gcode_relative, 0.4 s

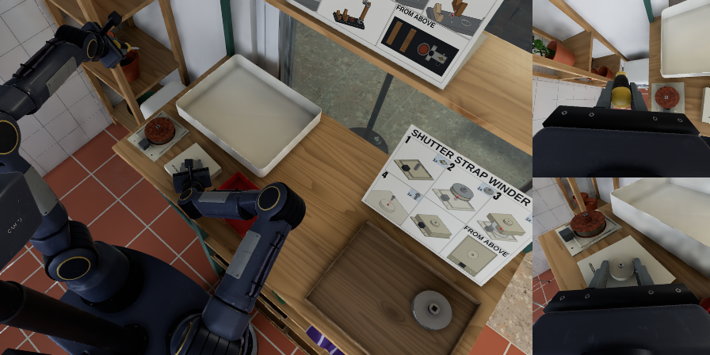R 482 211 47, 62 61 -50, 70 -71 0, 44. L 561 462 366, 63 33 -71, -16 -83 -53, 28. Base. Camera 72 -339 1157, 40 25 -88, 53 -85 0

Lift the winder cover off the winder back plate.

T1 G91 G1 X-0.4 Y0.1 Z-0.3 A0.2 B0.0 C0.0 S60.1
T2 G91 G1 X-0.3 Y-0.2 Z0.2 A0.0 B0.0 C0.0 S0.0
